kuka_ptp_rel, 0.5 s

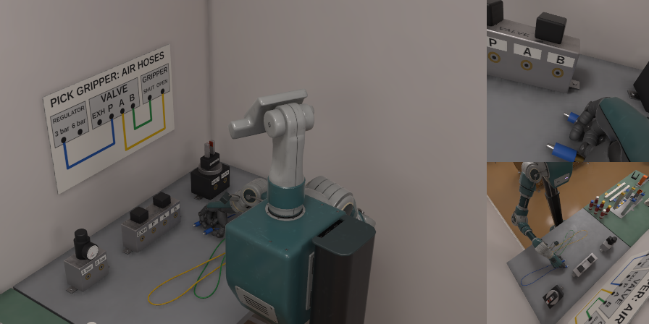R joints 9 46 -10 92 -124 48 -161, 565 -305 -2, 11 37 -92, 99 -12 7, 18, tips 17 24 106, 17 70 107, 6 43 75, -10 40 66, -21 39 60. Torso joints 745. Base. Camera -622 904 1224, 57 -66 -50, -75 -66 0

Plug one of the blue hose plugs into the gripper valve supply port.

PTP_REL {A1 0.77, A2 1.65, A3 -2.19, A4 -1.25, A5 3.67, A6 -1.53, A7 -2.70}
GRIP(9.2)
SET_thumb({thumb_x 0.1, thumb_y 3.6, thumb_z -0.5})
SET_index({index_x 0.3, index_y -6.4, index_z -0.1})
SET_middle({middle_x 0.0, middle_y -0.1, middle_z -0.1})
SET_ring({ring_x 0.1, ring_y 0.0, ring_z 0.9})
SET_little({little_x -0.2, little_y 0.1, little_z -0.1})
